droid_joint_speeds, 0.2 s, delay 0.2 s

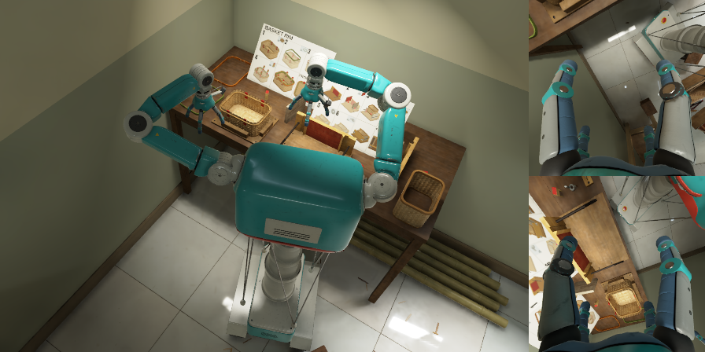R joints 120 30 -69 87 120 -98 -3, 354 16 367, 0 0 -100, 0 100 0, 126, tips 0 -73 123, 72 0 123, 0 72 123, -72 0 123. L joints -25 108 51 122 -62 100 -51, 285 419 294, 0 0 -100, 0 -100 0, 126, tips 0 73 123, 73 0 123, 0 -73 123, -73 0 123. Torso joints 419. Base. Camera -814 41 1461, 60 6 -80, 18 -98 6

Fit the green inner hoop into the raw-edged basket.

[0.01, 0.00, 0.01, 0.02, 0.01, 0.00, 0.02, 0.00, 0.000, 0.000, 0.000, 0.000, 0.000, 0.000, 0.000, 0.000, 0.000, 0.000, 0.000, 0.000, 0.01, -0.03, 0.02, 0.02, 0.00, 0.03, 0.01, 0.00, 0.000, 0.000, 0.000, 0.000, 0.000, 0.000, 0.000, 0.000, 0.000, 0.000, 0.000, 0.000, 0.000, 0.009, -0.010, 0.19]
